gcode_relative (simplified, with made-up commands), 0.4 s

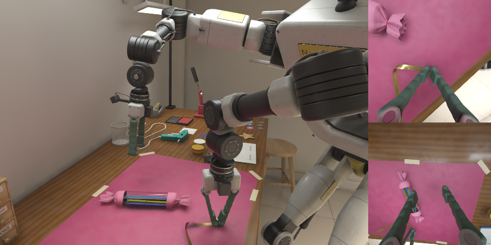R 618 -337 894, 10 1 -100, -59 -81 -6, 70. L 478 -25 763, 0 0 -100, -94 33 0, 1. Camera 870 501 1296, -44 -83 -34, -89 46 2

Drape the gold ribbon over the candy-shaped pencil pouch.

T1 G91 G1 X-7.0 Y-63.9 Z34.3 A0.5 B-3.0 C-3.2 S70.3
T2 G91 G1 X-0.4 Y-0.6 Z10.9 A0.0 B0.0 C0.0 S0.0
